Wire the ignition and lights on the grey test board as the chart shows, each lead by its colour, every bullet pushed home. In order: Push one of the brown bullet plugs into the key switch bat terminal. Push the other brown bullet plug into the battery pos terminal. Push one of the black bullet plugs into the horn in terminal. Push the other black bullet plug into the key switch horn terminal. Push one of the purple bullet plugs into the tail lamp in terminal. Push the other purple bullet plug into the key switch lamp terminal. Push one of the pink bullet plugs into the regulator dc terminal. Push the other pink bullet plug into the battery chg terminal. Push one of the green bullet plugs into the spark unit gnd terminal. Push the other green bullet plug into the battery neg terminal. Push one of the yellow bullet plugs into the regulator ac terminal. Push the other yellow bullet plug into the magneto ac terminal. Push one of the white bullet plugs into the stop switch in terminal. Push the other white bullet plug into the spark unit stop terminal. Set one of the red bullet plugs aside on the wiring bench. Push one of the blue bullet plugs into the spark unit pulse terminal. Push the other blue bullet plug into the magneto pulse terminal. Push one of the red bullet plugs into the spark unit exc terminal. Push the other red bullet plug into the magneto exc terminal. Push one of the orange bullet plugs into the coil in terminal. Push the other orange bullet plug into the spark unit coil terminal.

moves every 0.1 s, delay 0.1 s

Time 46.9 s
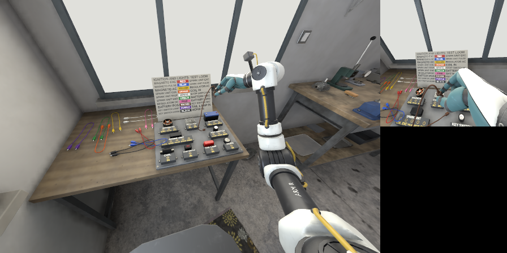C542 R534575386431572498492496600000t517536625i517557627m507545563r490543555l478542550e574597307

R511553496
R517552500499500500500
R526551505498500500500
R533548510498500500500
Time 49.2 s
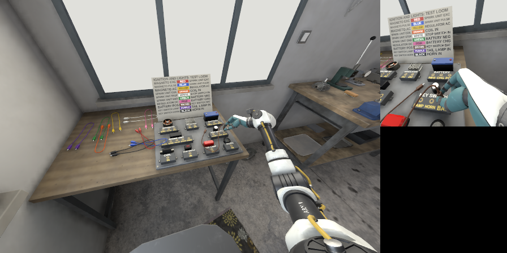C542 R557633391431572495493500600001t517535625i516557626m507545562r490543555l478542550e585609291

hold
hold
R502504502
R502506502t500512497i502488496
R502508502t500511497i502489496
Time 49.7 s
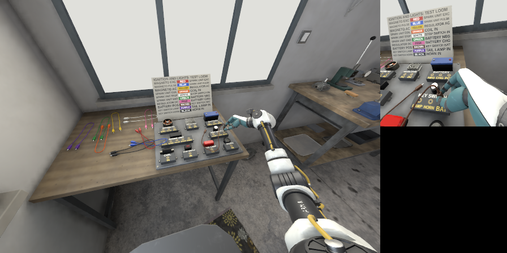C542 R558634391431572495493500600001t517535625i516557626m507545562r490543555l478542550e584609292

R501508502
R501507502t501511497i502490497m500500501
R501506501r500500501
Rt500512496i502488496
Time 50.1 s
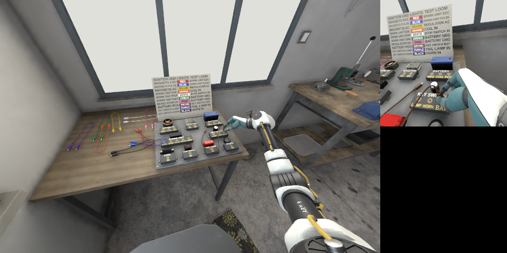C542 R558635392431572495493500600001t517535625i516557626m507545563r490543555l478542550e584609292

Rt499513496i501486495
Rt499514495i502485494
Rt499515495i502484494
R502506502t500516494i503482493r500500499
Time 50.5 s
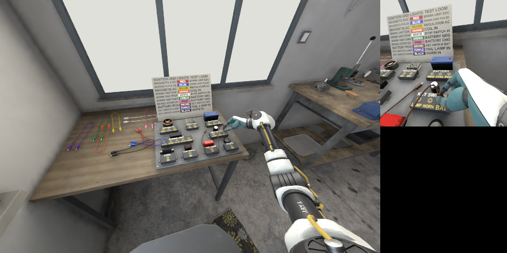C542 R558635392431572495493500600000t517536625i516557626m507545563r490543556l478542551e584609292

Ri503483494
Rt499515495
hold
Rt499516495i503481493
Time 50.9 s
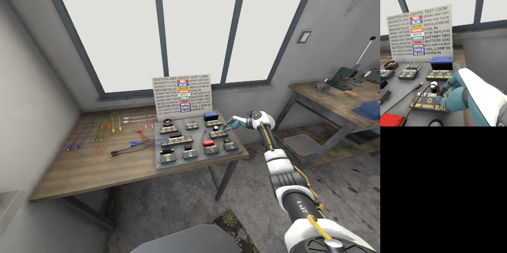C542 R558635392431572495493500600000t517536624i516558626m507545563r490543556l478542550e584609292

R502506501501500500500t499521492i504477490
R502506500502500500500t500522491i505476490
R503507499503500500500
R504509499504500500500
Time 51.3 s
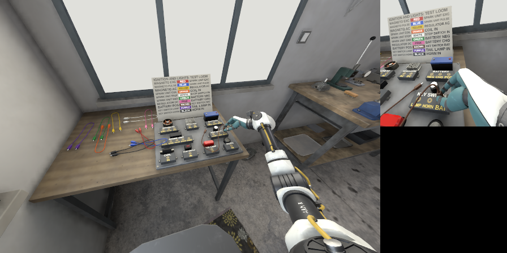C542 R558635392431572497493497600000t517537624i516557626m507545563r490543556l478542550e584609291

R504509499
R503510499501500500500
Rt498521492i505475489
hold
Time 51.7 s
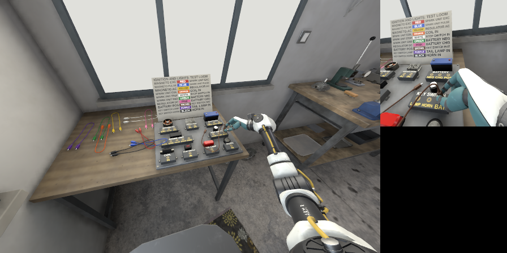C542 R559635391430572500493493599000t518537624i516558626m507545563r490543556l478542550e586610289

hold
R502504501
R502500502t497519492i504477490
R502499502
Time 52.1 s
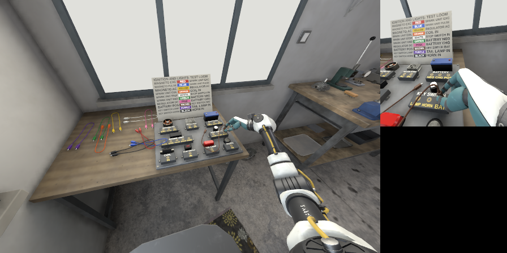C542 R559635391430572500493493599000t517537624i516557626m507545563r490543556l478542550e586610289

R501499502t499518493i504478491
R501499501t503513496i501485494m500500499
Rt506508498i502490497
Rt506509498i502490497
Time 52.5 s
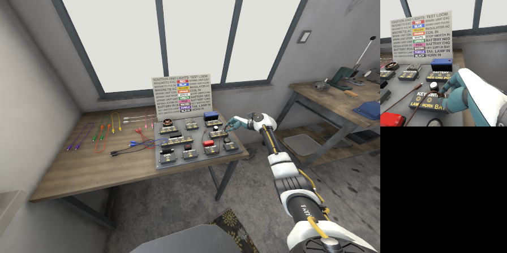C542 R559634391431572500493494600000t511535624i516557626m507545563r490543556l478542550e587610289

Rm499500501
Rt503510497r500500501
hold
hold
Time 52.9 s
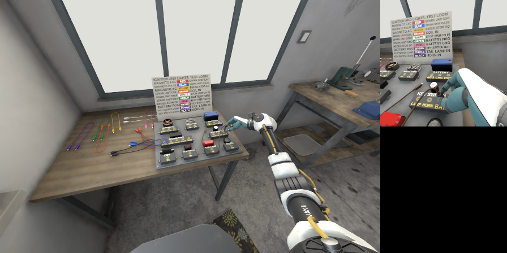C542 R559634390431572500493494600001t515535625i517557626m506545563r490543556l478542551e587610289

R499502502
R497502501
R498504500
R500505501
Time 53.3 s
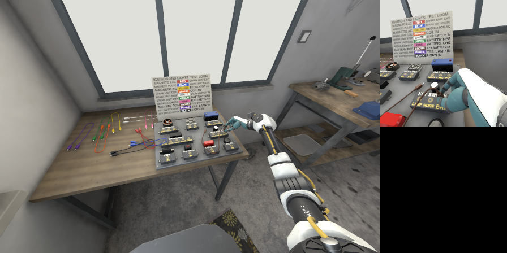C542 R558634390431572500493493600001t515535625i517557626m506545563r490543557l478542551e587610288

R501506501
R501506502
hold
Rt502511497l501500501
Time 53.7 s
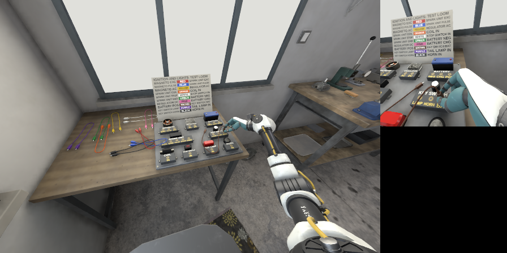C542 R557635390430572500493493600001t516535625i517557626m506545563r490543557l478542551e587611288

Rt501513496i501488496
Rt501515496i501486495r500500499
Rt501516495i502484494
Rt501517494i503482493m500500499
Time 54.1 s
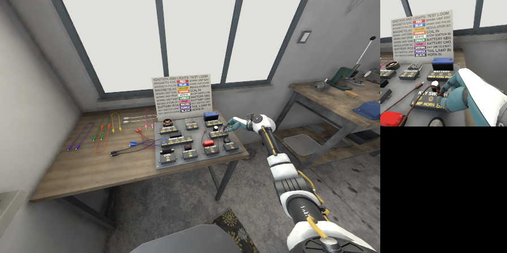C542 R558635390430572500493493600001t516536625i516557626m506545563r490543556l478542551e586611288

R502504502t501519493i503480492
R503505502
R503506503t501518493
R503506503
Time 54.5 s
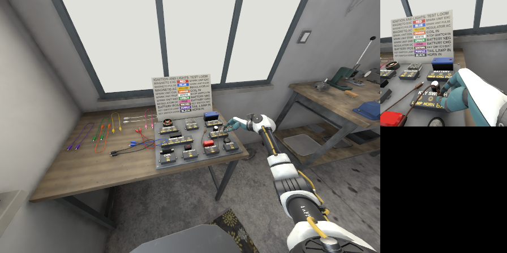C542 R558635390430572500493493599000t517536625i516557626m506545563r490543556l478542551e586611288

R503506503
hold
hold
hold
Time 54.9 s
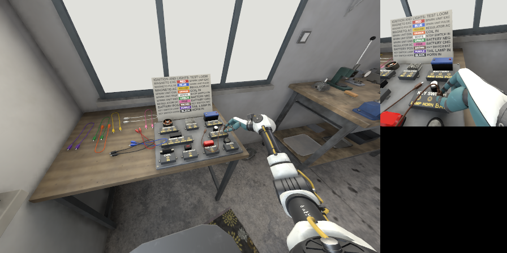C542 R558636391430572500493493599000t518536624i516557626m506545563r490543556l478542551e586610289

R503507500t500526489i505473487m500499501
R504508499t501530486i507469484
R504509498
R504510499t501530486i506468484m500500499
hold
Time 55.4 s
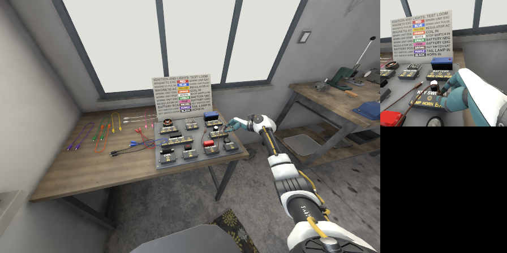C542 R559636390430572500493493599000t518537624i516557626m506545563r490543556l478542551e587610288

hold
hold
R502509500t501532484i507465480
R502510500t501534483i507463479
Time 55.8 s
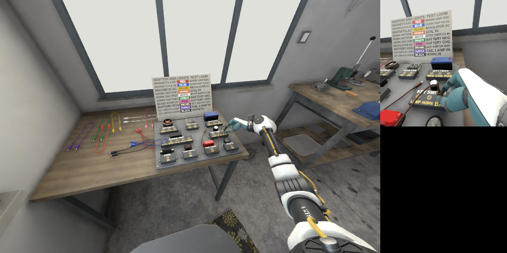C542 R559636390430571500493492599000t517537624i516557626m506545563r490543556l478542551e587611288

R502511500t501534482i507462478
R503512500
R503513500
hold
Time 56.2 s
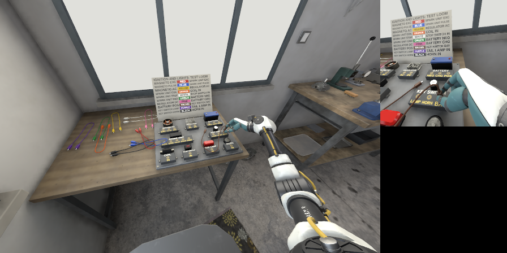C542 R559637390430571501493492599000t518537624i517557626m506545563r490543556l478542551e587611288

R502513500
hold
hold
hold
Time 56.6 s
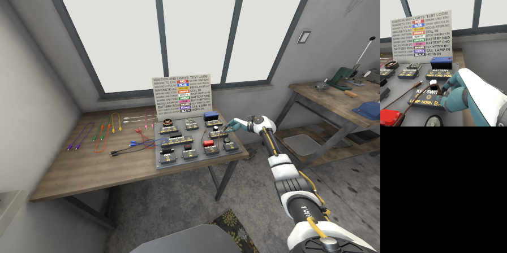C542 R559637390430571501493492599000t518538624i517557626m506545562r490543556l478542551e587611288

R501510500t499530486i506466482l500500499
R501508501t498527488i505468484
R501506502t498525490i505470486
R501505503t498523490i505472487
Rt498523491i504474488
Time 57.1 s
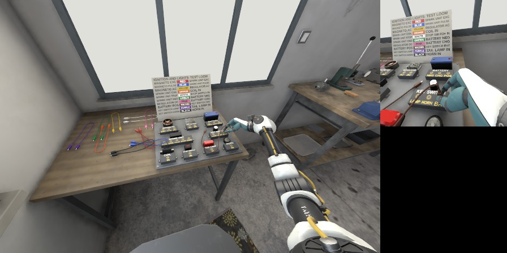C542 R559637390430572500493493599000t517537624i516557626m506545562r490543556l478542550e587610288

Rt498522491
Ri504475489
Rt498521492i503476490
hold
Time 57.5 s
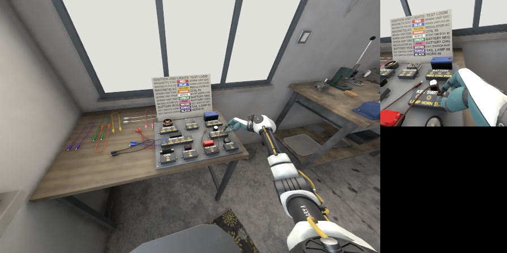C542 R559637390430572500493493599000t517536624i517557626m506545562r490543556l478542550e586610289

Ri502477490
R501502502500500500500
hold
hold
